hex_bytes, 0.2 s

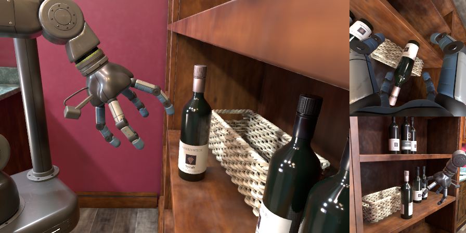R -62 204 513, 57 81 11, -4 -10 99, 126, tips 0 -71 146, 71 0 147, 0 71 147, -71 0 147. Camera 1287, 2 33 94, 100 -5 0

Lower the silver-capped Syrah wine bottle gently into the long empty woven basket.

80E8288AB6C87A6975291800800800800800800800800800800800800
